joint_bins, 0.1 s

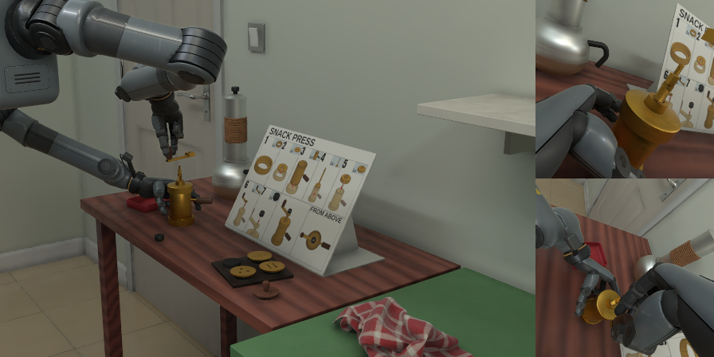R joints 44 73 -75 140 31 -60 51, 425 -113 215, -3 -17 -99, 80 59 -13, 11, tips 17 31 123, 24 58 125, 6 59 125, -14 43 57. L joints 21 27 -65 82 59 -1 45, 488 -83 43, -13 -87 -48, -99 15 -1, 90, tips 17 7 123, 28 -100 125, 6 -100 125, -13 -40 67. Torso joints 777. Base. Camera -669 -1480 616, 71 66 -27, 68 -73 0

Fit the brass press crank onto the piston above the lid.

131 117 123 124 125 119 138 0 128 130 127 128 127 128 128 127 127 128 128 128 128 128 128 128 128 128 128 239 128 128 128 128 128 128 128 128 128 128 128 128 128 128 128 128
